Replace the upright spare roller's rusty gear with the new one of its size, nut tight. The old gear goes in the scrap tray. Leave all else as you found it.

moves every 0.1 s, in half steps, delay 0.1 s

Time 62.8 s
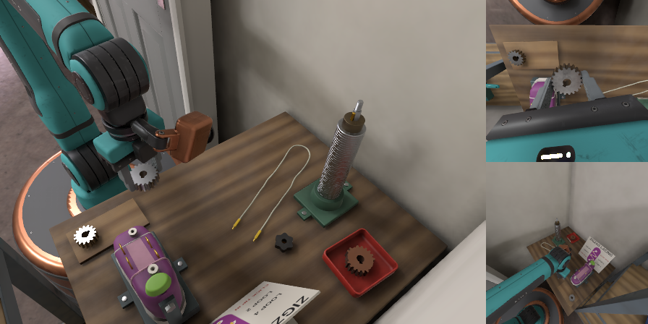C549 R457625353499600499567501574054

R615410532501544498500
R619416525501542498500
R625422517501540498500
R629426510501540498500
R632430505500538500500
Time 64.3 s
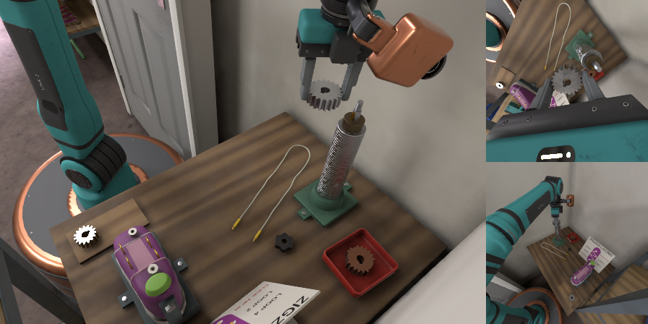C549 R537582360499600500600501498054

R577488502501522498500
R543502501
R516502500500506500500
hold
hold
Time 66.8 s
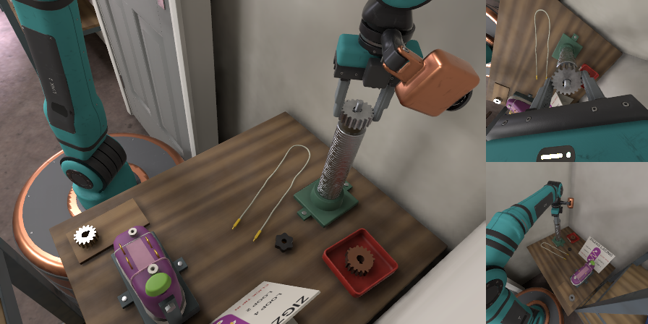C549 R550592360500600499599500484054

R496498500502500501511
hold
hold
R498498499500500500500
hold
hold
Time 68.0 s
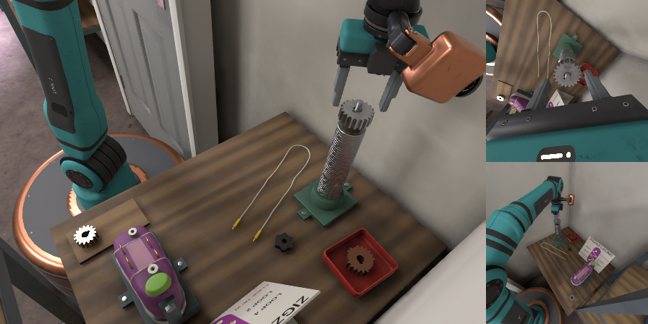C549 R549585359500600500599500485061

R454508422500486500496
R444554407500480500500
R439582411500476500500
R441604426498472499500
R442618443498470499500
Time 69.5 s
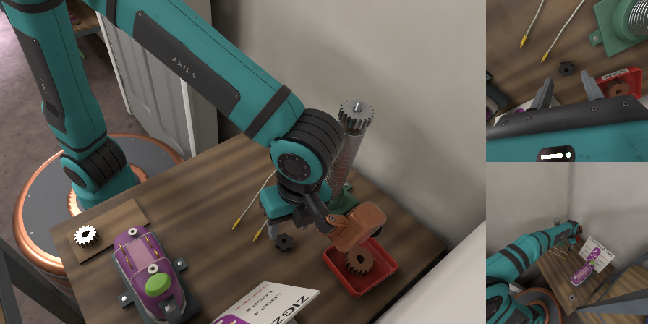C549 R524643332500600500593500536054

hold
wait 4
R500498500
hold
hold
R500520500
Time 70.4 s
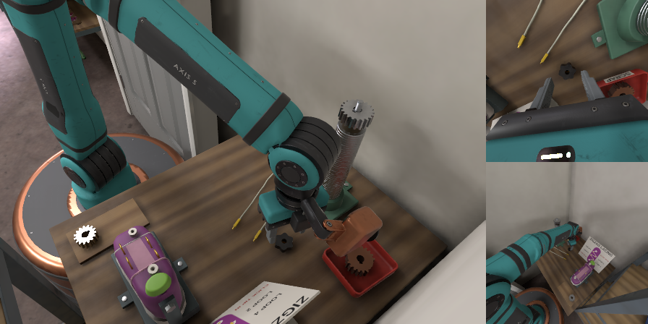C549 R524645332500600500593500536054

R500540500
R500556500
R500556500
R499538502
hold
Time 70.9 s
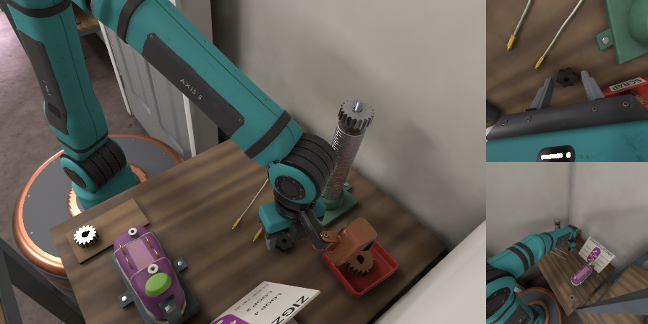C549 R524654332500600500593500536054

hold
hold
R498498499
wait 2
R497498501500500500460
R497498501500500500460
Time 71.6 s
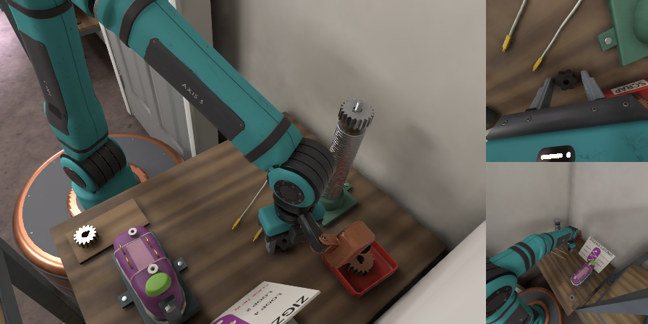C549 R524656332500600500593500536052

R497498501500500500460
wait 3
R500474500
R499448502498498499500
R501420503498494499500
R502402508500488500500
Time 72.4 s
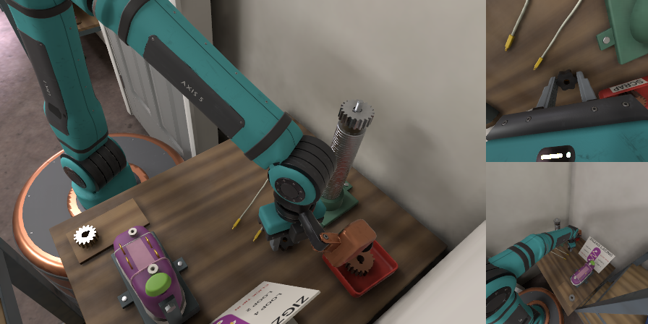C549 R524653332500600500593500536037

R508386514500478500500
R513374521500470500500
R516362525500462500500
R517356528500458500500
R519354527502456501500
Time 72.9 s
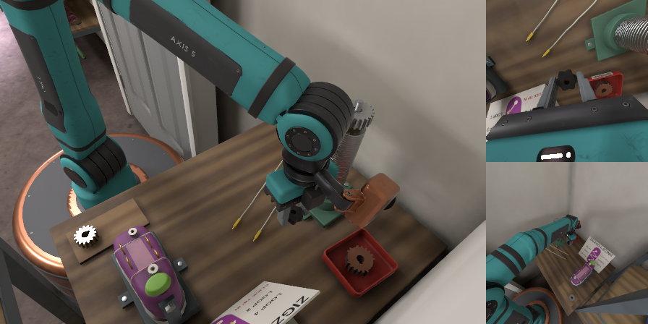C549 R526630335500600499586500551037

R520354530502456501500
R526358535502458501500
R534362542500458500500
R546370553501462498500
R559382563501466498500
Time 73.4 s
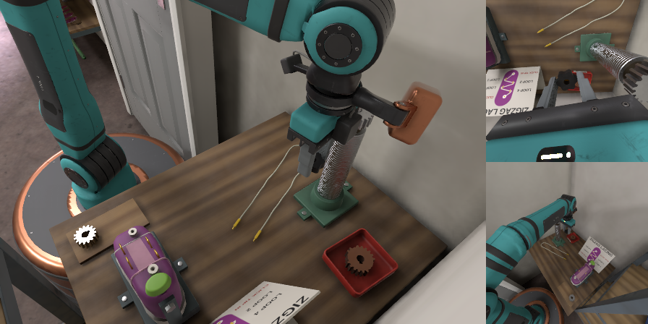C549 R532600341500600499566501575037

R571400574502474501500
R580418579502480501500
R570452571502486501500
R556484556501490498500
R532502534501494498500
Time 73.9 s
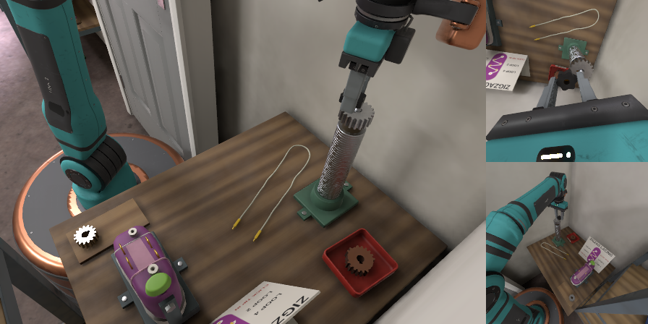C549 R546580356499600499551501586037

hold
hold
hold
hold
R499506497
R499516497
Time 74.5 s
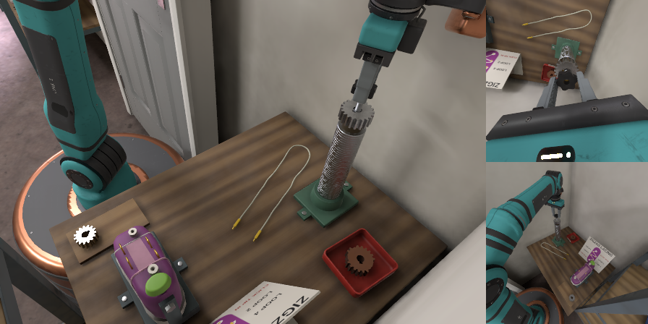C549 R550581360500600500548500588037

R499522497
R498522499
R497520501
R497518501
hold
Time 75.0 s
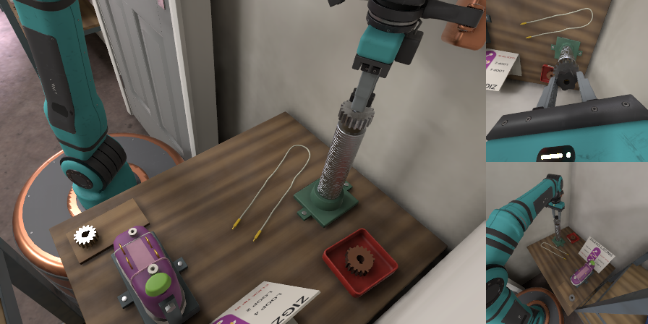C549 R550585360500600500548500588037

hold
hold
R498500499500544500500
R498500499500588500500
R498500499500622500500
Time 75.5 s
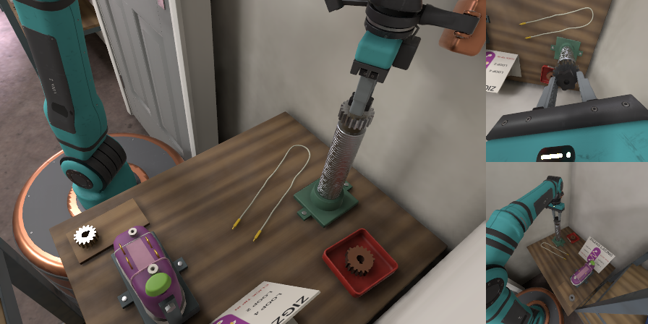C549 R550587360500600500552500585037

R497500498500632500500
R497500498500634500500
R498500499500636500500
R498500499500636500500
R497500501500636500500
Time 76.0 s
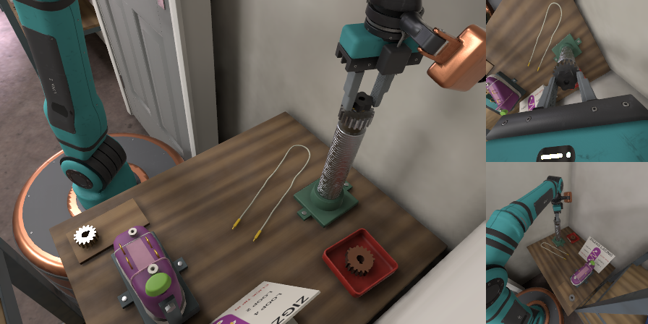C549 R550587360500600500599500511037

R497500501500636500500
R497500501500636500500
R497500501500636500500
R497500501500636500500
R497500501500636500500
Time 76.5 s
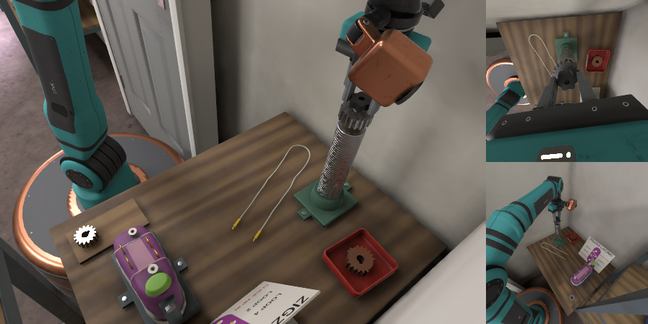C549 R550587360500600500564500423037

R497500501500628500500
R498500499500592500500
R498500499500550500500
hold
hold
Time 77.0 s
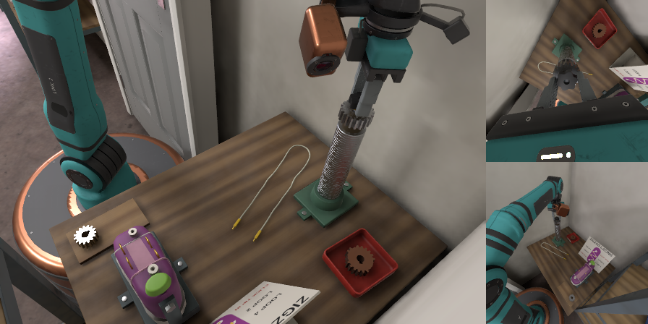C549 R550587360500600500492500400037

hold
hold
R498500499500500500510
hold
hold
hold
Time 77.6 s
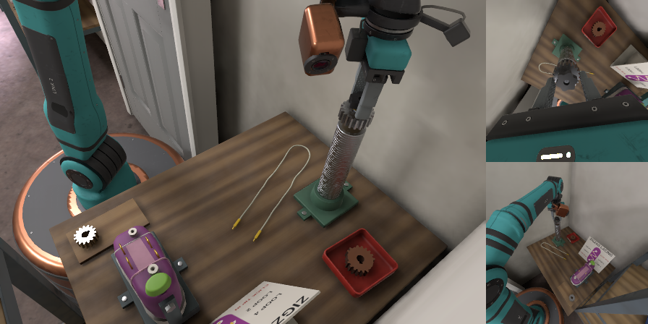C549 R550587360500600500490500401047

R497496501498476499500
R497496501500432500500
R499496502500390500500
R497496501500366500500
R497496501500358500500
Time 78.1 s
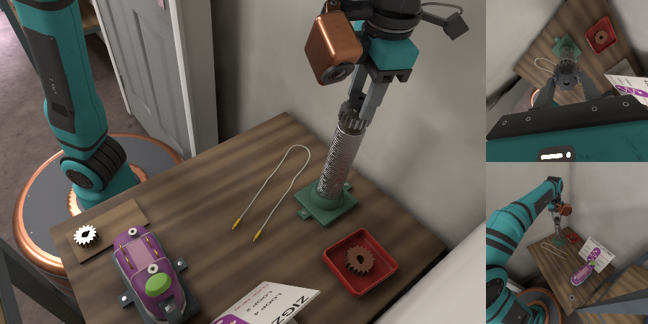C549 R550587360500600500520500402047

R497496501498356499500
R497496501501356498500
R497496501501356498500
R497496498501356498500
R498498499499356497500
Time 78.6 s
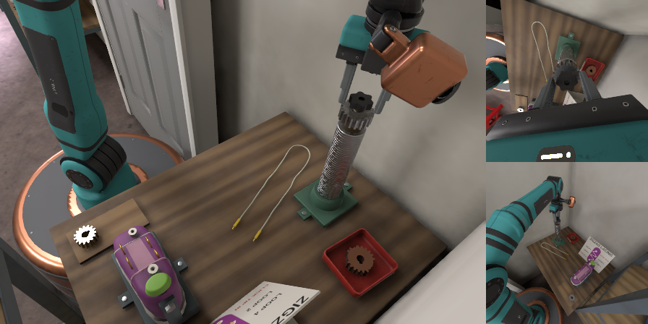C549 R550587360499600500595501467047

R498498499499358497500
R497496501500358500500
R496496500500362500500
R497496501500398500500
R497498501501442498460
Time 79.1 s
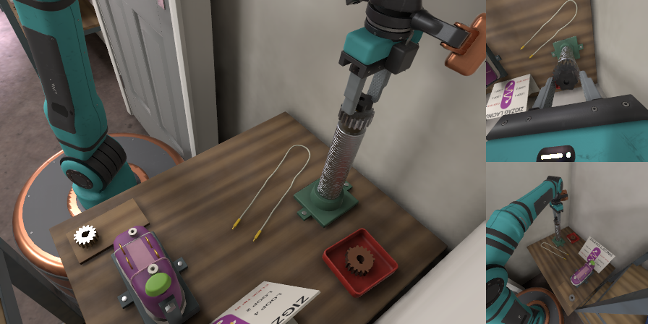C549 R550587360499600500576501564047

R497498501501480498460
R496498500501496498460
R497498501500500500490
R497498501500506500490
R497498501500542500490
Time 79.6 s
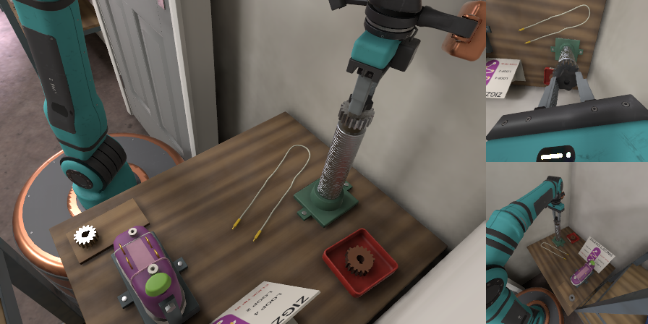C549 R550587360500600500558500581033

R497498501500586500500
R497498501500622500500
R497498501500638500500
R497498501500642500500
R497498501500644500500
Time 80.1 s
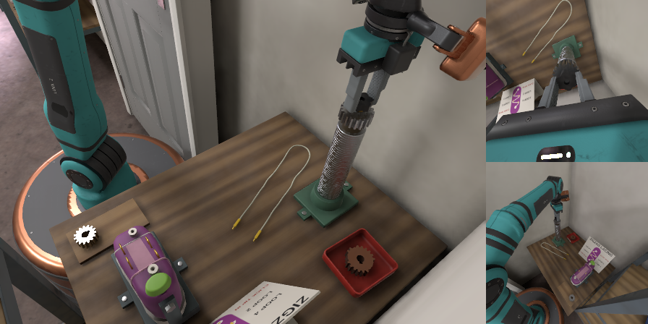C549 R550587360500600500593500536033

R497498501500644500500
R497498501500644500500
R497498501500644500500
R497498501500644500500
R497498501500644500500
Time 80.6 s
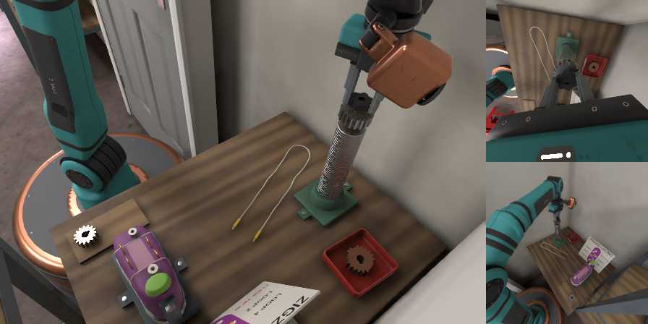C549 R550587360500600500578500437033

R500498500500644500500
R500498500500626500500
R500498500500584500500
hold
hold
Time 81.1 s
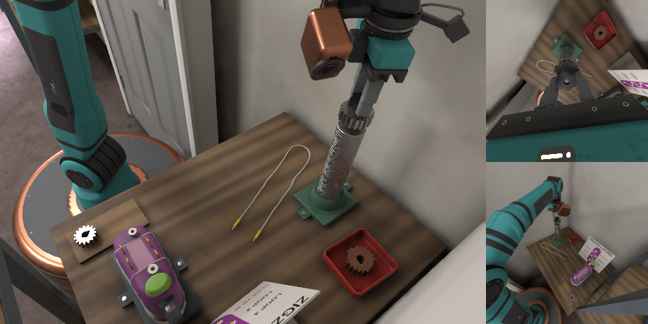C549 R550587360500600500495500400033

hold
hold
R500496500498500499514
hold
hold
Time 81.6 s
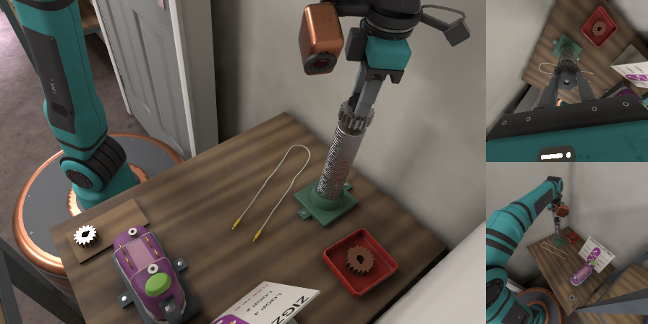C549 R550587360500600500489500401046

hold
R496498500500496500500
R496498500500462500500
R496498500500418500500
R497496501500380500500
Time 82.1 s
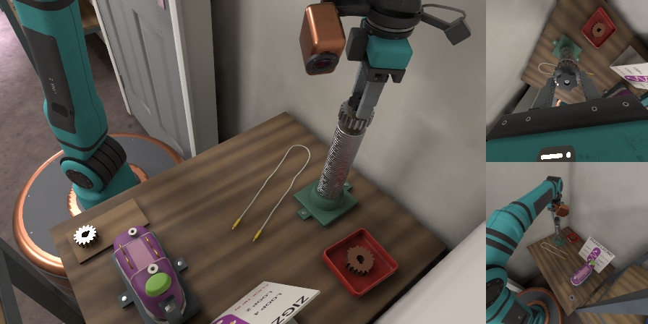C549 R550587360500600500494500400047

R497496501500362500500
R497498501500358500500
R497498501500356500500
R497498501500356500500
R498496499500356500500
